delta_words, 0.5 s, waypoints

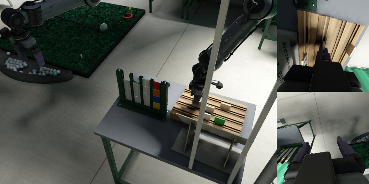R -512 665 859, 0 100 0, -90 0 43, 94. L 242 931 815, 0 100 0, 47 0 88, 5. Base. Camera 1022, -4 72 69, 100 6 0

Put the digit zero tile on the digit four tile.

R near 1 L left 127 up 151 away 22 ccw 1 close 5 B500500500
